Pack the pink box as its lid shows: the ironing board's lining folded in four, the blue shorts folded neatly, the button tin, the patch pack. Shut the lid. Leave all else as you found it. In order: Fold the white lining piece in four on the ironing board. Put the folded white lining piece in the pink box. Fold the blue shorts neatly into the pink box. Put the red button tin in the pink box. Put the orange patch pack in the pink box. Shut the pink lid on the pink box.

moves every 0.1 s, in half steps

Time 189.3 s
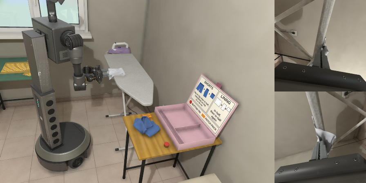C532 R446738711580508559492600498002e398716612 L442740735598504520504400501002e335696745

R484500493 L496498500
R483500494 L496498500
R483500494 L496498500
hold
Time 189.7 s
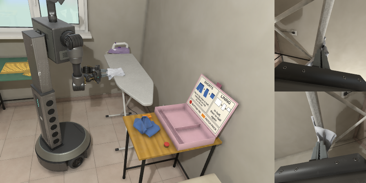C532 R443738710580508559492600498002e395716612 L441739735598504520504400501002e335696746

hold
hold
R499502497500500500514
R497502497500500500526
R497504497
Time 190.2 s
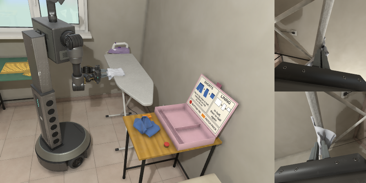C532 R442738710580508559492600498018e395716611 L441739735598504520504400501002e334696746

R495504496500500500536
R491506491 L501500498
R482510487500500500527
R478510486e493500490
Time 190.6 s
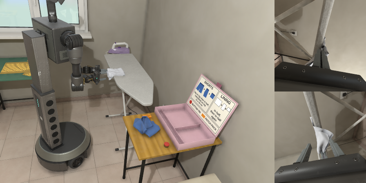C532 R440740708580508559492600498066e393716610 L441739735598504520504400501002e335696746

R480512486501500498525
R491516491500500496500
R498520499500500496525
R503522503502500495500
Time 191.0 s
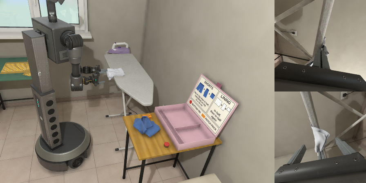C532 R438744706581505559494600498105e392716610 L441739735598504520504400501002e335696746

R503520503502500495500
R502512501
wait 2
R500500500
hold
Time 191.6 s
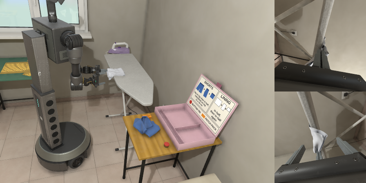C532 R438746707581503559496600499105e391716613 L441739735598504520504400501002e335696746

R510500507
R527500519
R540500529
R542500532
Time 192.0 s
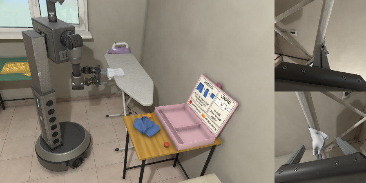C532 R443746710581503559497600499105e394715616 L441739735598504520504400501002e335696746

R543500531
R541498530
R530496520500500500488
hold
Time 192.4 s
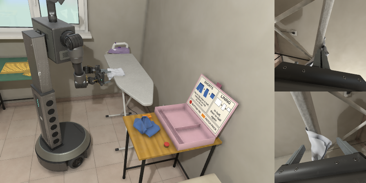C532 R451746716581503559497600499105e398715621 L441739735598504520504400501002e335696746

R498498499500500500475
R493498497
R493498497500500500488
R495498498
